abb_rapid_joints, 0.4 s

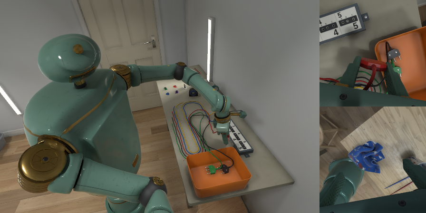R joints 54 -18 58 110 54 157 39, 388 -418 207, 0 0 -100, 0 -100 0, 110. L joints 80 41 -91 90 95 -86 69, 533 227 158, 20 0 -98, -15 -99 -3, 44. Torso joints 422. Base. Camera 453 -424 839, -28 76 -59, 96 24 -14
T_ROB_R: MoveAbsJ [54.5,-17.8,57.8,109.9,54.5,156.9,38.6], vmax, fine, tool0;
T_ROB_R: g_MoveTo 110.0;
T_ROB_L: MoveAbsJ [79.6,41.3,-91.4,90.4,94.9,-85.5,68.6], vmax, fine, tool0;
T_ROB_L: g_MoveTo 44.0;
Set_torso [422.0];
Set_base [0.0,0.0,0.0];

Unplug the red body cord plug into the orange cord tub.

T_ROB_R: MoveAbsJ [54.5,-17.8,57.9,109.9,54.5,156.9,38.5], vmax, fine, tool0;
T_ROB_L: MoveAbsJ [79.5,30.3,-92.1,90.4,96.2,-88.5,68.0], vmax, fine, tool0;
T_ROB_L: g_MoveTo 34.0;
Set_base [0.1,-0.1,0.0];
